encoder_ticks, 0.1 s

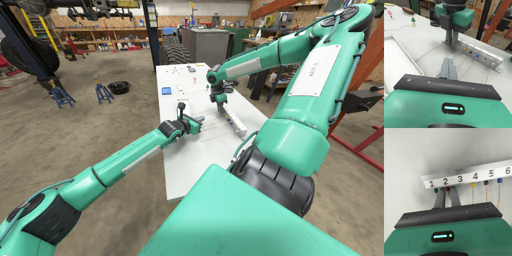R joints 6 122 -29 108 104 -72 -46, 371 -653 33, -16 -21 -97, -79 61 0, 14. L joints 73 -23 -89 73 -117 17 9, 392 -498 54, -5 -97 -24, -100 5 -1, 0. Torso joints 498. Camera 107 -70 437, 48 -59 -66, -78 -63 0
2111,3431,1723,3272,3234,1226,1522,14,2877,1789,1040,2883,719,2239,2151,0,498

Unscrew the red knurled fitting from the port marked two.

2163,3465,1656,3355,3127,1337,1629,14,2877,1789,1040,2883,719,2239,2150,0,498
